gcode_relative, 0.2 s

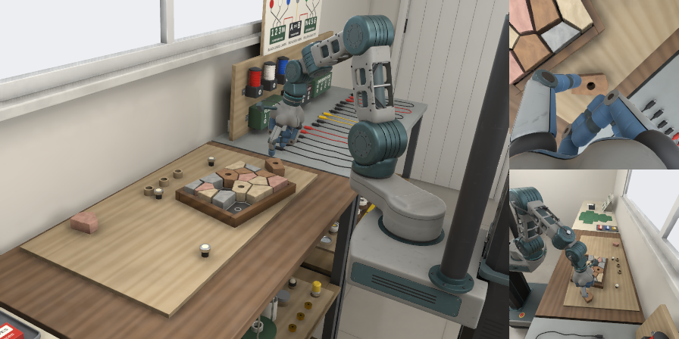R 546 -252 101, 20 0 -98, 2 -100 1, 61, tips 0 -41 157, -23 0 97, 0 39 157, 15 0 130. Base. Camera -81 1128 719, 41 -81 -42, -88 -48 6

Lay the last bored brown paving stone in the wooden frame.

G91 G1 X0.0 Y0.2 Z-5.1 A0.1 B5.4 C16.1 S61.0
